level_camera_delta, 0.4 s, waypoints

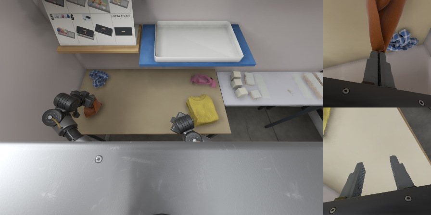R 89 734 258, -7 92 37, -43 31 -85, 44. L -433 660 395, -2 79 61, -88 -30 36, 2. Base. Head 0 64. Camera 1617, 0 90 44, 100 0 0

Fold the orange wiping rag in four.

R500500500 L592425542554548513498 B500500500 E500500
